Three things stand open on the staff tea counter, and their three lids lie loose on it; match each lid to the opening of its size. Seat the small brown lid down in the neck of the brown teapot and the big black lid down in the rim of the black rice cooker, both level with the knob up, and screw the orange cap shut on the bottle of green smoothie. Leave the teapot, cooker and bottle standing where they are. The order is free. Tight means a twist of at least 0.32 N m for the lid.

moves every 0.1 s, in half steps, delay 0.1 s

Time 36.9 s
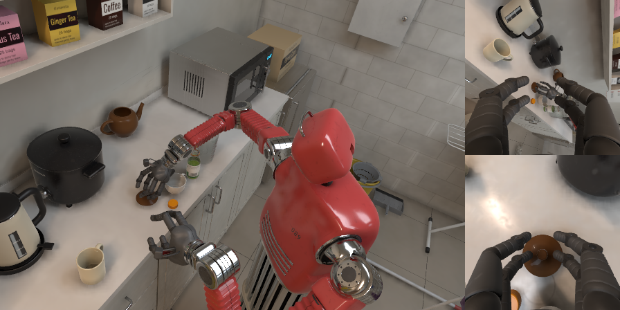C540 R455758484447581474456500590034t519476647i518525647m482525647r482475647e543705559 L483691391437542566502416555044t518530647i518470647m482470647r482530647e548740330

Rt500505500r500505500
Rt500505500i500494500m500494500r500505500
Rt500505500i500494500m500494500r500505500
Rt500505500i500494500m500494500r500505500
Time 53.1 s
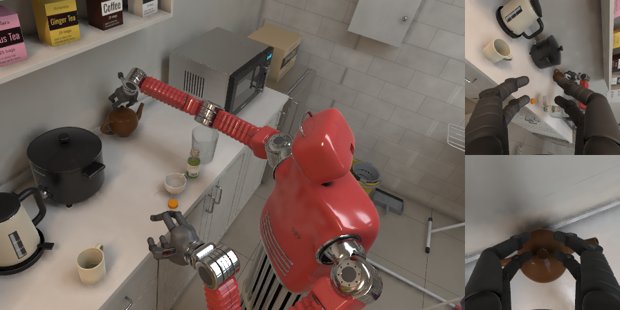C540 R410731589461581544575500566037t519473647i518526647m482527647r482473647e510696539 L483691391437542566502416555044t518530647i518470647m482470647r482530647e548740330

R502494499t500499500i500501500m500501500r500499500
R505484496t500495500i500505500m500505500r500495500
R508472493t500492500i500508500m500508500r500492500
R516452485t500493500i500508500m500508500r500492500
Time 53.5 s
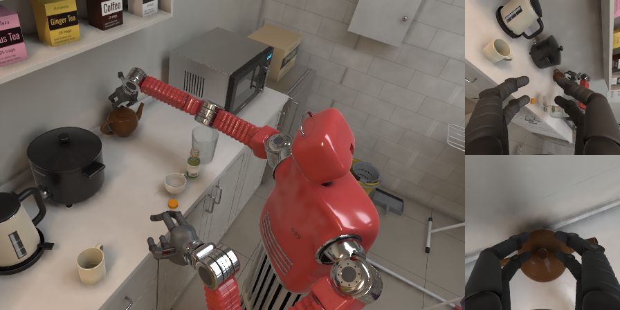C540 R410729589461581544575500566043t519470647i518529647m482529647r482470647e510695540 L483691391437542566502416555044t518530647i518470647m482470647r482530647e548740330

R523434471501498497500
R540442449504482488500
R553460427507464475500
R560474418509456468500
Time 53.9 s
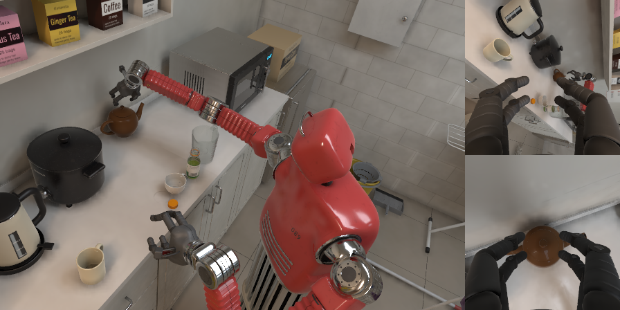C540 R416718580462582543569494572055t519465647i518536647m482536647r482464647e517693546 L483691391437542566502416555044t518530647i518470647m482470647r482530647e548740330

R562478413508452467500
R562484413506452467500
R563490410504452468500
R563494410505450470500
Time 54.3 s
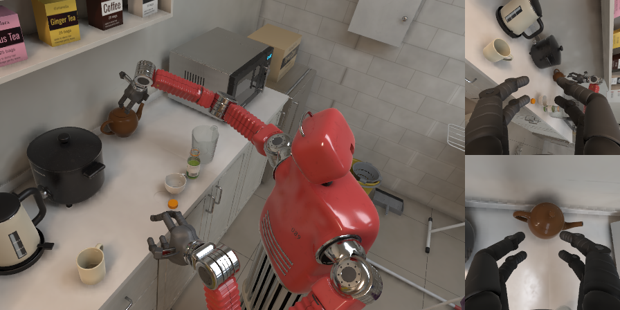C540 R427714564467587537542478588055t519465647i518536647m482536647r482464647e523691551 L483691391437542566502416555044t518530647i518470647m482470647r482530647e548740330

R563498410503448471500
R561498411503450471500
R561498411502450473500
R561498411500448474500
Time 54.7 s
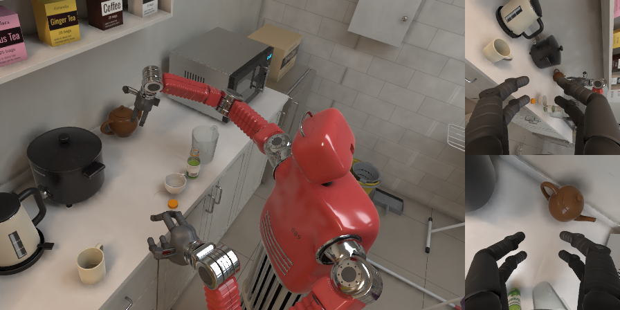C540 R442714542474592530497469595055t519465647i518536647m482536647r482464647e528689555 L483691391437542566502416555044t518530647i518470647m482470647r482530647e548740330

R562498413500448474500
R561500411499448477500
R561502409499446477500
R559508412497446477500
